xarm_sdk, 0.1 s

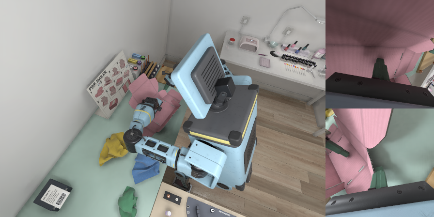R 526 -255 33, 16 57 -80, 80 -55 -23, 0. L 471 -90 15, -4 -48 -87, -7 -87 49, 0. Base. Camera 145 529 1037, 24 -51 -82, -85 -52 8
right.set_servo_cartesian([526.3, -254.7, 32.9, -163.7, -33.1, 46.5])
right.set_gripper_position(0)
left.set_servo_cartesian([470.6, -89.7, 15.2, 150.9, -0.1, -4.6])
left.set_gripper_position(0)
base.move(0.0, 0.0, 0.0)

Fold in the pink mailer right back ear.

right.set_servo_cartesian([487.6, -234.1, 29.9, -169.8, -34.6, 51.9])
left.set_servo_cartesian([467.4, -88.2, 2.4, 151.9, 0.6, -4.7])
left.set_gripper_position(2)
base.move(-0.1, -0.2, 0.0)
